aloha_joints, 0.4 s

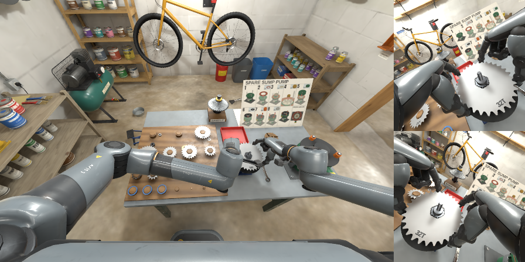R joints -5 92 -41 124 0 -18 95, 460 -291 142, 11 22 -97, 99 9 13, 56, tips 14 -3 123, 28 94 125, 6 44 71, -13 40 63. L joints 55 18 -90 101 3 -75 111, 460 -178 142, 14 -27 -95, -99 6 -16, 55, tips 13 3 123, 28 -93 126, 6 -44 71, -13 -41 63. Torso joints 796. Base. Head 0 50. Camera 125 -1 706, 64 0 -77, 0 -100 0
[0.959, 0.306, -1.569, 1.769, 0.060, -1.310, 1.939, 0.57, 0.013, 0.003, 0.123, 0.028, -0.093, 0.126, 0.006, -0.044, 0.071, -0.013, -0.041, 0.063, -0.083, 1.612, -0.717, 2.163, -0.008, -0.309, 1.654, 0.58, 0.014, -0.003, 0.123, 0.028, 0.094, 0.125, 0.006, 0.044, 0.071, -0.013, 0.040, 0.063, 0.796, 0.000, 0.000, 0.000, -0.001, 0.880]

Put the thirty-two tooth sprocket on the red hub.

[0.965, 0.306, -1.522, 1.757, 0.206, -1.279, 1.899, 0.41, 0.017, -0.001, 0.124, 0.028, -0.093, 0.125, 0.006, -0.044, 0.071, -0.013, -0.041, 0.063, 0.220, 1.661, -0.978, 2.201, 0.357, -0.364, 1.431, 0.42, 0.017, 0.002, 0.124, 0.028, 0.092, 0.126, 0.006, 0.044, 0.071, -0.013, 0.040, 0.063, 0.797, 0.000, 0.000, 0.001, -0.003, 0.880]
